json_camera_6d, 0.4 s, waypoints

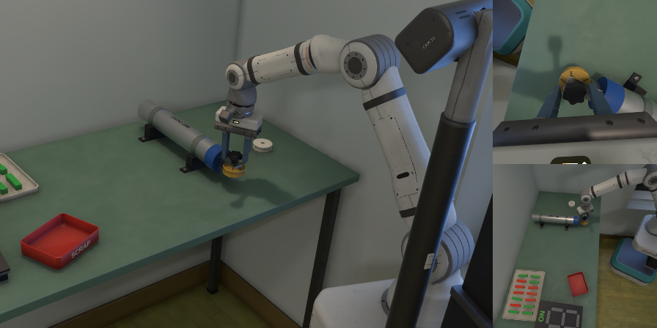R -29 -21 1700, -10 87 48, -94 -24 24, 44. Camera 900, 10 -87 -48
{"arm": {"position": [-0.029, -0.021, 1.700], "rotation": [-0.326, 0.424, -0.845, -0.940, -0.238, 0.243], "gripper": 0.044}}

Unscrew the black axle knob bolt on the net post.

{"arm": {"position": [-0.029, -0.021, 1.699], "rotation": [-0.923, 0.096, -0.373, -0.371, -0.479, 0.795], "gripper": 0.044}}
